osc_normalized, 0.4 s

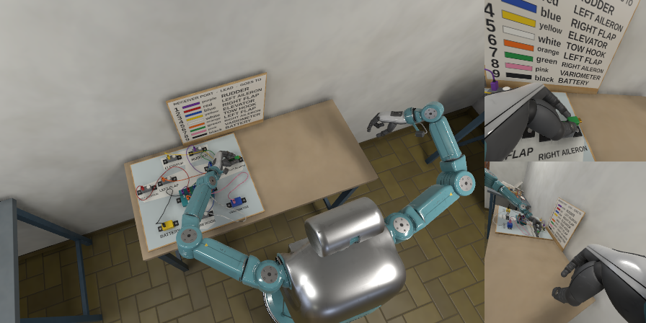R 474 -389 242, -4 31 -95, 75 64 18, 15, tips 15 26 124, 15 68 126, 7 44 74. L 649 181 55, 7 -81 -58, -100 -8 0, 4, tips 16 -33 124, 15 -60 126, 7 -44 65. Base. Camera 28 336 1356, 41 -13 -90, -33 -94 -2

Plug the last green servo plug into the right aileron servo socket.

[0.000, 0.000, 0.000, 0.000, 0.000, 0.000, 0.69, 0.000, 0.000, 0.000, 0.000, 0.000, 0.000, 0.000, 0.000, 0.000, 0.000, 0.000, -0.013, 0.000, 0.000, 0.000, 1.00, 0.007, 0.014, 0.007, 0.000, -0.018, 0.007, 0.000, 0.000, 0.016, 0.000, 0.000, 0.000]
